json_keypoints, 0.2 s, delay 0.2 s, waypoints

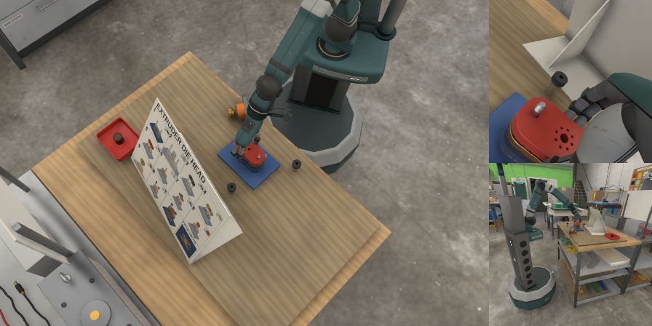R 583 -192 908, 4 8 -100, 87 -48 0, 50, tips 16 14 125, 21 78 126, 4 78 125. Base. Camera 1144 -68 2137, -38 -9 -92, -27 96 1
{"arm": {"points": [578.2, -201.2, 1027.4, 552.6, -174.9, 907.9, 613.5, -208.7, 907.7], "thumb": [15.6, 13.6, 124.6], "index": [20.7, 78.1, 125.7], "middle": [3.7, 78.2, 125.2]}, "base": [0.0, 0.0, 0.000]}

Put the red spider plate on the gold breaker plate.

{"arm": {"points": [576.3, -201.6, 1024.0, 557.6, -178.9, 904.5, 605.6, -205.4, 904.5], "thumb": [14.7, 23.6, 123.6], "index": [20.8, 72.1, 124.7], "middle": [3.7, 74.2, 124.2]}, "base": [0.1, 0.0, 0.001]}
